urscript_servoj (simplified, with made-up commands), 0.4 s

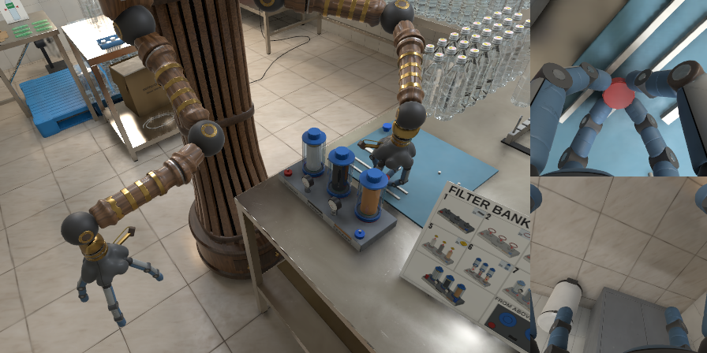R joints -17 58 88 89 -58 -91 -62, 625 -553 -7, 0 0 -100, 99 -17 0, 195, tips 0 -110 179, 109 0 179, 0 109 179, -109 0 179. L joints 55 82 -107 89 87 -78 46, 668 366 36, -15 -2 -99, -97 -17 15, 29, tips 0 24 177, 24 0 177, 0 -24 177, -24 0 177. Torso joints 428. Base. Camera 1322 -325 924, -68 26 -69, 43 90 -8
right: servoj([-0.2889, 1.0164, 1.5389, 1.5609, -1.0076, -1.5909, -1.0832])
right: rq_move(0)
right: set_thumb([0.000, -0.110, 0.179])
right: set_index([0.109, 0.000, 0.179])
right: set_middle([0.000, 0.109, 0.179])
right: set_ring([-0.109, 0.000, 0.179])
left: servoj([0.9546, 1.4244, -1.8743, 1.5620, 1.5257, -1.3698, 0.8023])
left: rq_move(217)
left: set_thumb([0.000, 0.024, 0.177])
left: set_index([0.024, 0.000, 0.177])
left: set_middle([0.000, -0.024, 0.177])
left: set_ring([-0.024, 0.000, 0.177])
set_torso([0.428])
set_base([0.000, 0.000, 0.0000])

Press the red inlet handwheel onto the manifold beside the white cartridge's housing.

right: servoj([-0.2892, 1.0165, 1.5389, 1.5620, -1.0075, -1.5915, -1.0840])
left: servoj([0.9697, 1.4854, -1.8372, 1.6136, 1.5769, -1.4078, 0.8220])
left: rq_move(237)
left: set_thumb([0.000, 0.013, 0.170])
left: set_index([0.004, 0.000, 0.166])
left: set_middle([0.000, -0.006, 0.166])
left: set_ring([-0.004, 0.000, 0.166])
set_base([0.000, 0.000, -0.0004])
